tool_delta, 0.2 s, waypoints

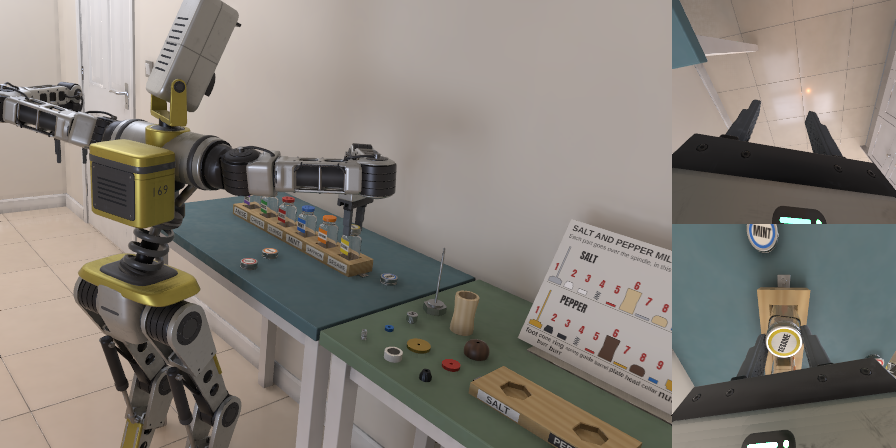R 97 528 1557, 0 100 0, -59 0 -81, 45. L -797 482 1859, 0 100 0, -96 0 -30, 63. Base. Camera 644, 3 32 95, 100 -10 0

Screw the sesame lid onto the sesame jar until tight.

R500500501500501556490 L500500500500500501500 B500500500
